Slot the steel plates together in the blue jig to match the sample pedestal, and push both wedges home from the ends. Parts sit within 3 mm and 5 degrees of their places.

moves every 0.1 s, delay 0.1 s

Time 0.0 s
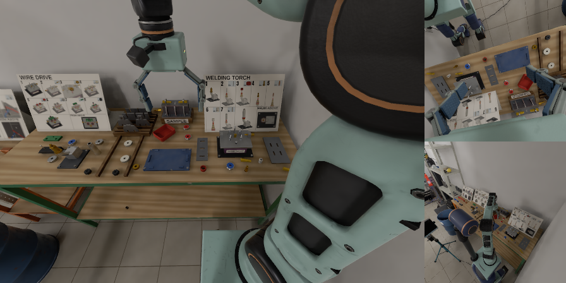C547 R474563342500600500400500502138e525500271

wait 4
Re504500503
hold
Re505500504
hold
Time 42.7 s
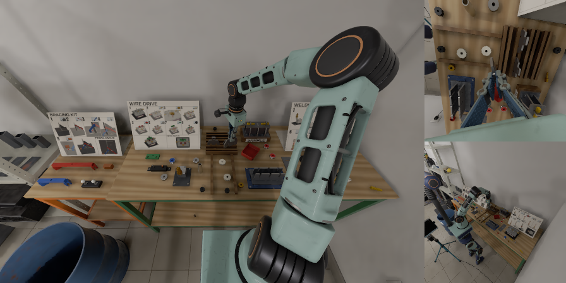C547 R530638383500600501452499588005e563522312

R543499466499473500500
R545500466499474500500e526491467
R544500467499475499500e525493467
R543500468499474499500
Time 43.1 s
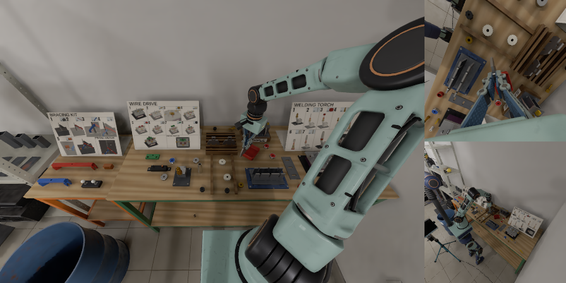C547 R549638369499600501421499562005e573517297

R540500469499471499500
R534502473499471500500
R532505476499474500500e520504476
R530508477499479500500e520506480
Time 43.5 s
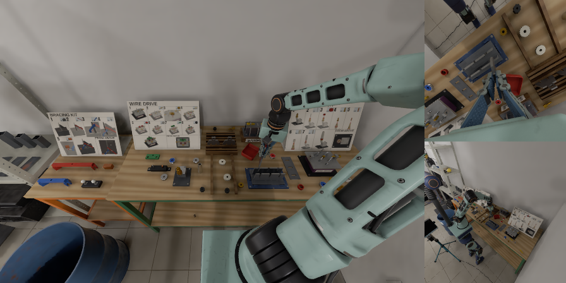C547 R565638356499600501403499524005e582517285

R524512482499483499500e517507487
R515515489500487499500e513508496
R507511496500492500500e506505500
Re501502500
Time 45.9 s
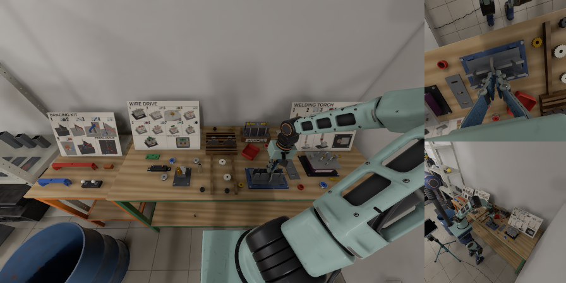C547 R574659349500600499400500501005e592527290

R500506500
hold
R500501500
R500501500500500500500
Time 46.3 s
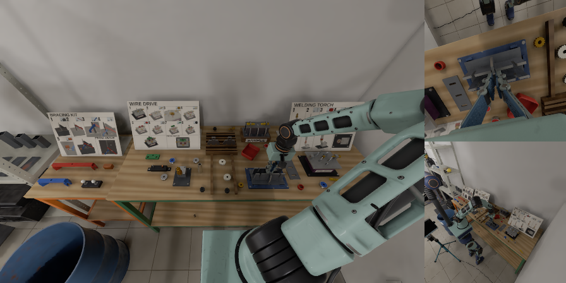C547 R574661349500600500400500501005e592528291

hold
R500500500
hold
hold
hold
R500500500500500500516
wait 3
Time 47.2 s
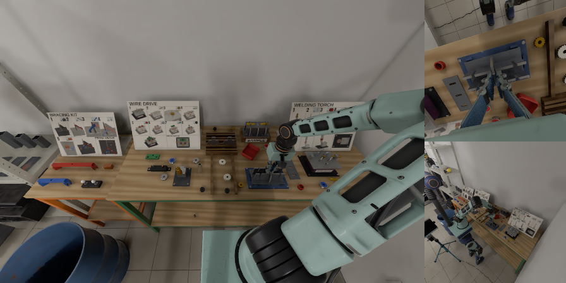C547 R574661349500600500400500501018e592528291

hold
R500493500
R500483500
R496476504500494500500
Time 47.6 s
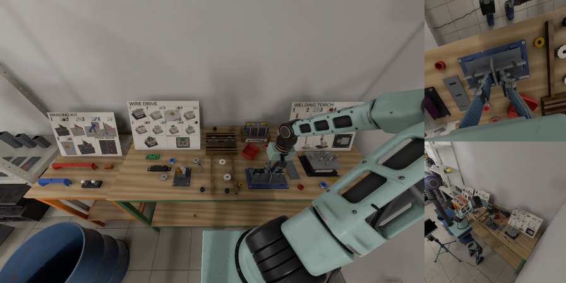C547 R574659349500600500400500501022e591526289

R491474510500486500500
R485479519500481500500
R480488525499479500500e503509515
R477494528499476500500e505515521
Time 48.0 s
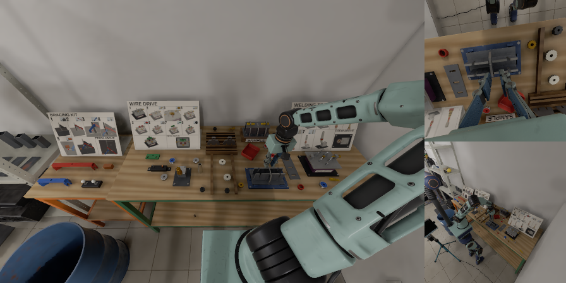C547 R570649355500600500402500480022e590525291

R477497529500473500500e504516523
R474498532501473500500e501518527
R470499537501473500500
R467500540500474500500
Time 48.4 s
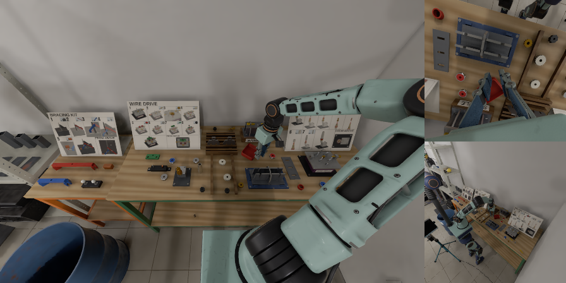C547 R559647369500600500418500443022e590534303

R467500540500474500500
R467500540501474500500
R467499540501474500500e485525535
R471500536501474500500
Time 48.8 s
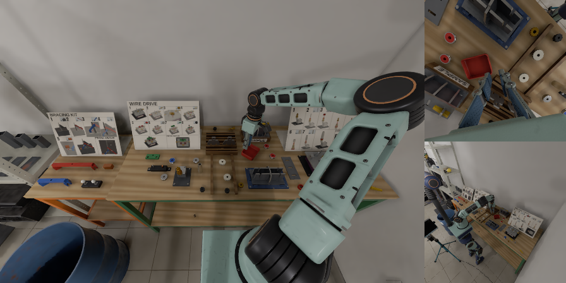C547 R546647384500600499442500418022e586541315

R476500530501473500500
R478499527501475500500
R479500525501479500500
R482501522501483500500
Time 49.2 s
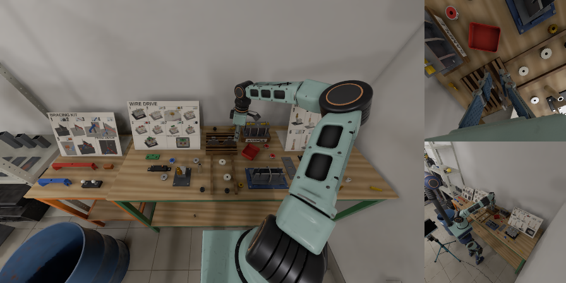C547 R534647400500600499482499402022e576552330

R485500519501487500500
R490500512501492500500
hold
hold
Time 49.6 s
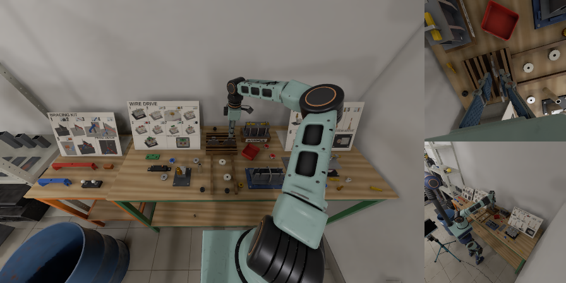C547 R528648406500600500499500400022e572556334

hold
R500509501e503508502
R500517501500499500500
R500522501
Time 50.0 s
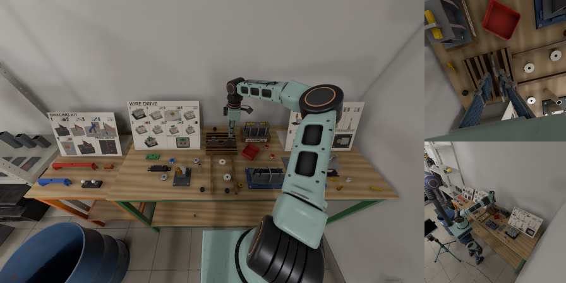C547 R528649407500600500499500400022e573557334

R499520500
R500519500
R500516500
R500510500
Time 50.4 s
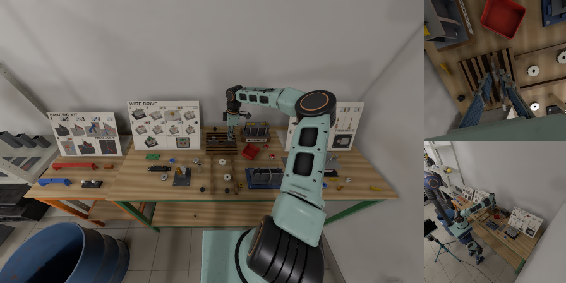C547 R528659407500600500500500400022e572562336

hold
hold
R500500500500500500478
hold
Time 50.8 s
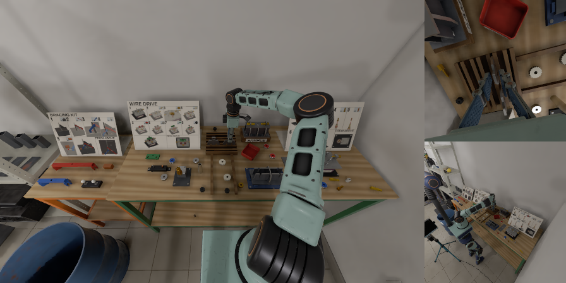C547 R528660407500600500500500400022e572562336

hold
hold
hold
hold
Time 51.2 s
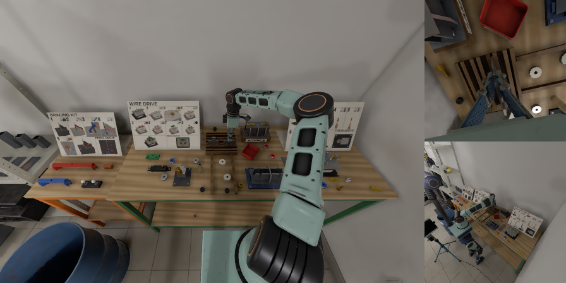C547 R528660407500600500500500400006e572562336

hold
hold
R500489500
R500478500500501500500
R502466498500506500500e503484492
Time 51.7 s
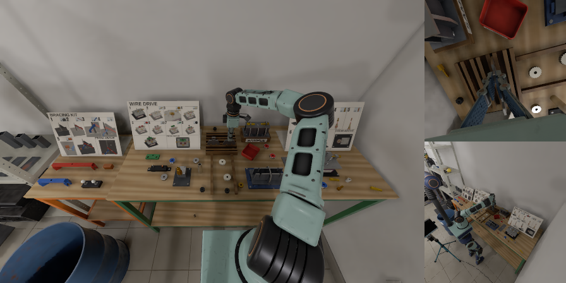C547 R528659406500600500500500400005e572561336

R505460495500511500500
R513458488500514500500
R519460481500516501500
R524471477500521501500
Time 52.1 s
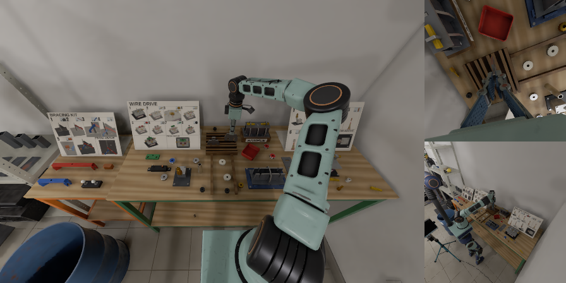C547 R531643404500600501486501401005e574552330

R526483475499525500500e516478474
R529492472499526500500e518481472
R534496468499525500500e519480467
R537497464499524500500e518479464
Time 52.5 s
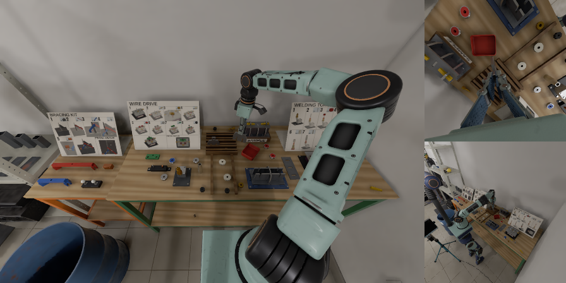C547 R542634393500600501452501412005e582540318

R538499463499523500500
R538499463499522500500
R539499463499522500500
R538499464499522500500
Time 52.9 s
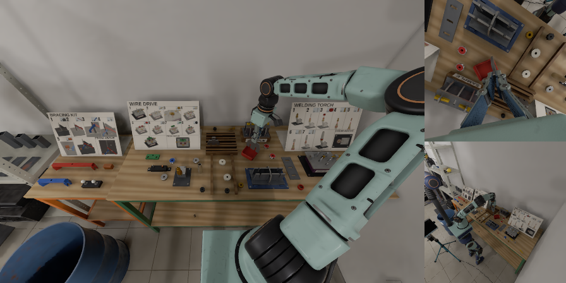C547 R560634375500600501422500437005e590529296

R537500464499522500500e505486464
R535501467499525500500e502487468
R531502470499527500500e497487474
R529505472499524499500e497490477
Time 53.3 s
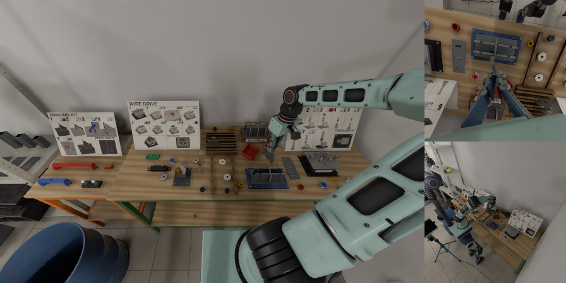C547 R576634360499600500405499470005e590522282

R526508474500518499500
R521512481500514500500
R513514488499512500500
R506510494499507500500
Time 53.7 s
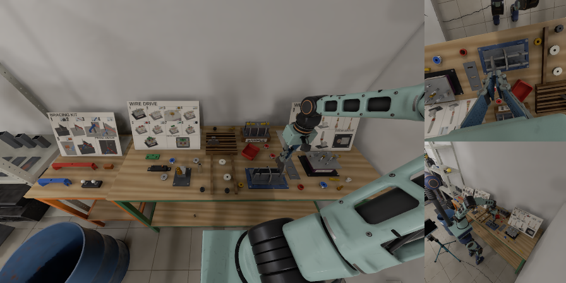C547 R586638350500600500400500497005e590521277

hold
hold
hold
R500501501
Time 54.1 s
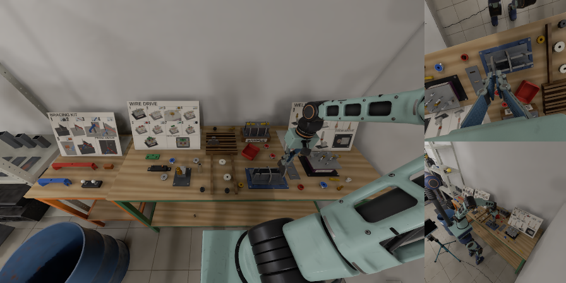C547 R587640349500600500400500500005e591521276

R500502501
R500503500
R500503500
R500504500
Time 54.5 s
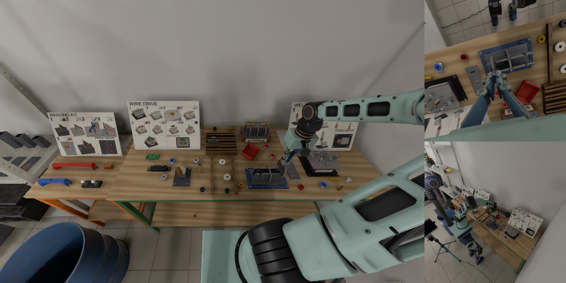C547 R587641349500600500400500500005e591522277

R500504500
R500507500
R500510500
R500512500
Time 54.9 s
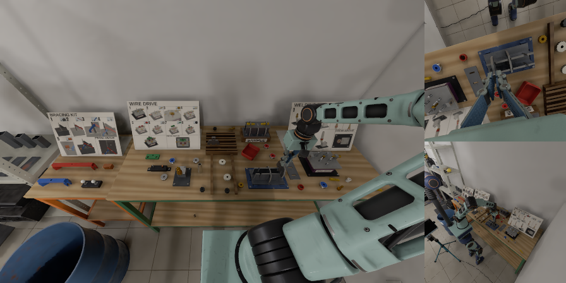C547 R587644349500600500400500500005e592523279

R500513500
R500510500500501500500
R500508500
R500509500
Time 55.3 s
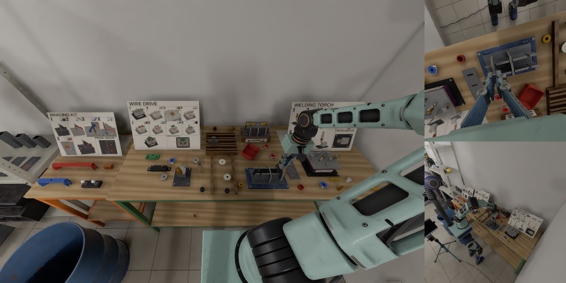C547 R587649349500600500400500501005e593525281

R500512500
R500513500e507508505
R500512500
R500509500
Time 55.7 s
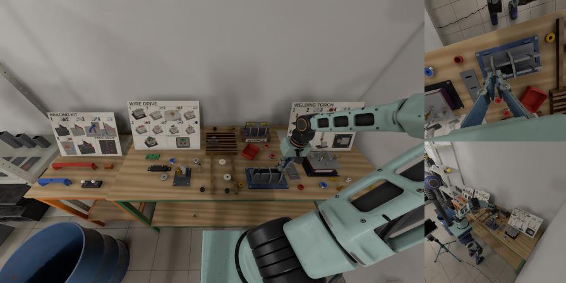C547 R587655349500600500400500501005e596528284

R500506500
hold
R500501500
hold
